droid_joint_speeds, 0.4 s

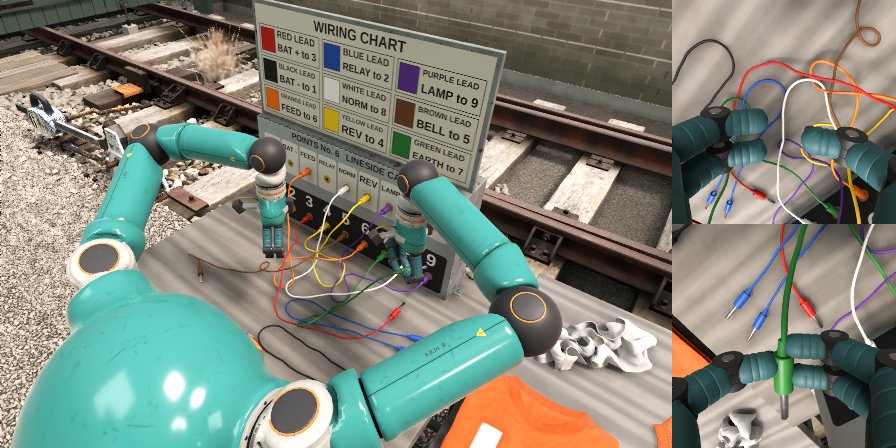R joints 120 63 -72 100 107 -97 10, 491 -136 1033, 1 2 -100, 56 83 3, 5, tips 0 -12 128, 12 8 130, -12 11 131. L joints 117 68 -65 120 -70 96 119, 398 132 1023, 1 -1 -100, 80 60 0, 21, tips 0 20 129, 12 -18 131, -12 -19 130. Torso joints 415. Base. Camera -148 -447 1705, 63 48 -62, 61 -79 1

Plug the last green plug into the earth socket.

[0.05, -0.42, 0.05, -0.93, -0.18, -0.28, -1.63, 1.00, 0.000, 0.000, 0.000, 0.000, 0.000, 0.000, 0.000, 0.000, 0.000, -0.01, -0.20, 0.06, 0.22, 0.03, -0.02, -0.26, 0.83, 0.000, 0.000, 0.000, 0.000, 0.000, 0.000, 0.000, 0.000, 0.000, 0.000, 0.000, 0.000, 0.000]
